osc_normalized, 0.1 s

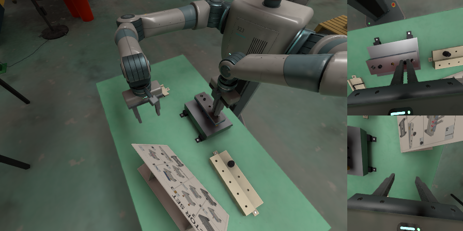R 658 -129 184, 0 0 -100, 93 -36 0, 72. L 423 62 148, 0 0 -100, 39 92 0, 10. Base. Camera 843 190 741, -39 -37 -84, -67 74 -1

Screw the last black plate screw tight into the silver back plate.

[0.000, 0.000, 0.000, 0.000, 0.000, 0.000, -0.12, 0.000, 0.000, 0.000, 0.001, -0.003, -0.321, 0.99, 0.000, 0.000, 0.000]
